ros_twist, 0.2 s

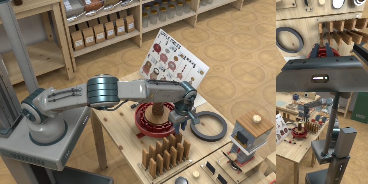R 615 153 945, 0 0 -100, -68 -74 0, 24. Base. Camera 647 -653 1936, -19 69 -70, 97 26 0

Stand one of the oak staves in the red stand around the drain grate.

twist: {linear: {x: 0.002, y: 0.003, z: -0.021}, angular: {x: 0.00, y: 0.00, z: 0.00}}
gripper: {position: 0.024}
cmd_vel: {linear: {x: 0.000, y: 0.000}, angular: {z: 0.00}}
